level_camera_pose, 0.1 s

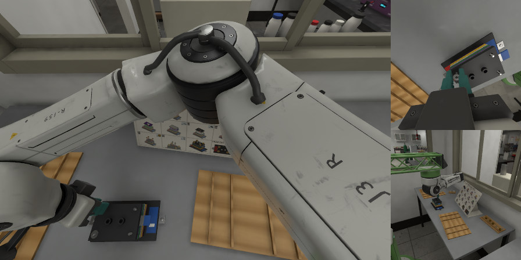R -266 421 13, 0 100 0, 93 0 -36, 17. Base. Camera 528, 0 85 52, 100 0 0
R434605253500600500593500464017 B500500500

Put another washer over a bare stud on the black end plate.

R433606253500600500593500464014
